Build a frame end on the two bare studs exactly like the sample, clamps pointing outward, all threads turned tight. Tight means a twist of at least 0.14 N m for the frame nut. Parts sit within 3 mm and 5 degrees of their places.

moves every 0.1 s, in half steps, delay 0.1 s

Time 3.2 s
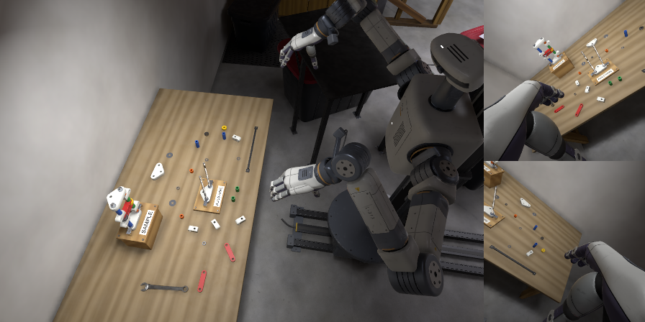C556 R543687477500600500401500517096t515488623i521606624m504606625r487607622l472604602e606671540 L529697353500600500599500483096t515512623i521394624m504394625r487393622l472396602e594697297

hold
Lm500502500
Li498500500m500519499r500511501l500502501
Li496500500m500544485r500542494l502524507
Li495500500m501556462r502564467l506554496
Lm502542456r503552448l507562468
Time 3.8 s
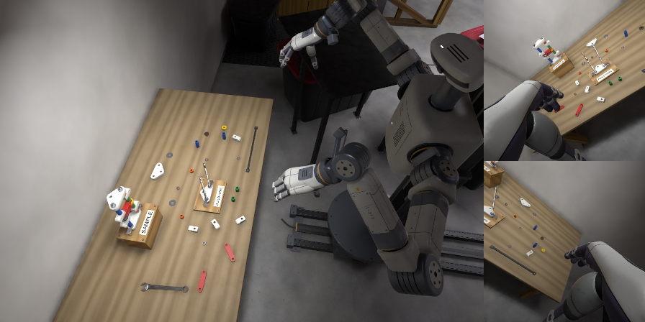C556 R543687477500600500401500517096t515488623i521606624m504606625r487607622l472604602e606671540 L529697353500600500599500483086t515512623i518395624m504427618r487421620l473410608e594697297

Li498500500m502519468r502524453l504539454
Ll502512462
Lm501501494r500500493
Lm500500495r500500498
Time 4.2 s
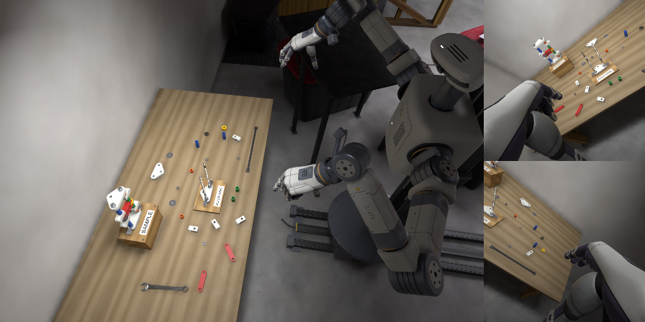C556 R543687477500600500401500517096t515488623i521606624m504606625r487607622l472604602e606671540 L529697353500600500599500483072t515512623i516395624m506457578r490460568l479461562e594697297

Lr500500498l500500498 B500500495
B500500483
B500500466
B500500449
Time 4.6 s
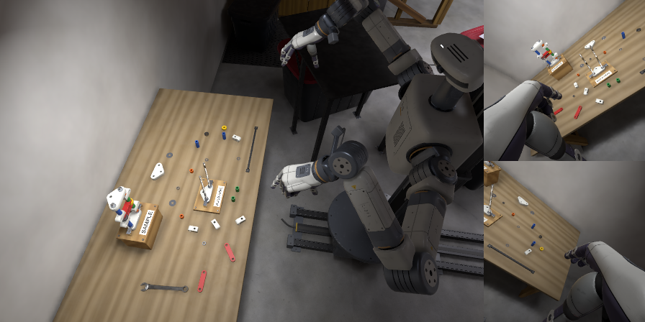C556 R545687480500600500402500519096t515488623i521606624m504606625r487607622l472604602e608671541 L527697357500600500598500480072t515512623i516395624m506457574r490460566l478461560e592697298

B500500437
B500500429
B500500429
B500500431
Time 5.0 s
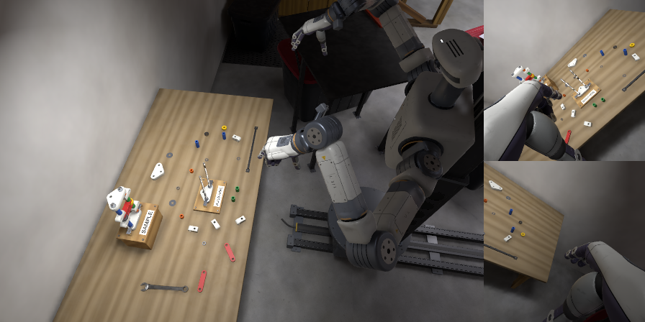C556 R557687501500600500407500537096t515488623i521606624m504606625r487607622l472604602e629671548 L517697383500600500593500463072t515512623i516395624m506457574r490460566l478461560e572697311

B500500438
B500500449
B500500465
B500500483
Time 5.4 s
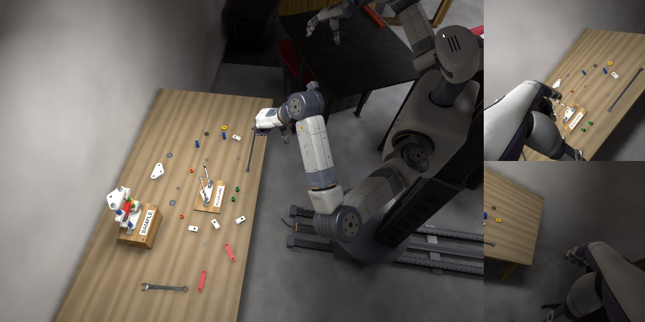C556 R572687518500600500415500553096t515488623i521606624m504606625r487607622l472604602e654671552 L513697409500600500585500447072t515512623i516394624m506457574r490460566l478461560e552697332

hold
hold
hold
hold
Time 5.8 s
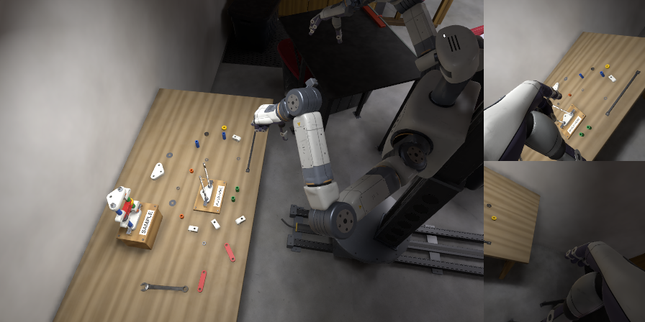C556 R573687518500600500415500553096t515488623i521606624m504606625r487607622l472604602e655671552 L513697410500600500585500447072t515512623i516394624m506457574r490460566l478461560e551697332

hold
hold
hold
L494510508502496500500t500497501i500503501
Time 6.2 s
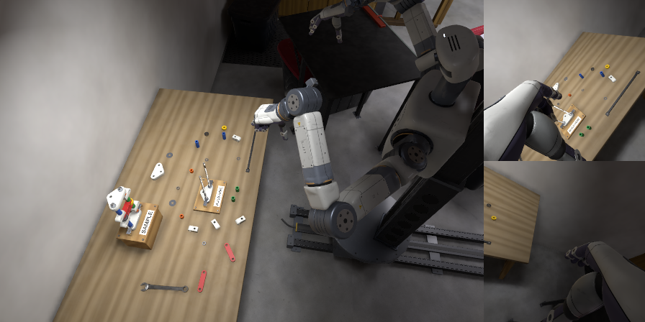C556 R573687518500600500415500553096t515488623i521606624m504606625r487607622l472604602e655671552 L513697410500600500585500447072t515512623i516394624m506457574r490460566l478461560e551697332

L488520518504490498500t500488501i500511501
L479536530504482498500i500511501
L471546539506474498500t500488500i500513497
L465560551508468498500t500491496i500513489
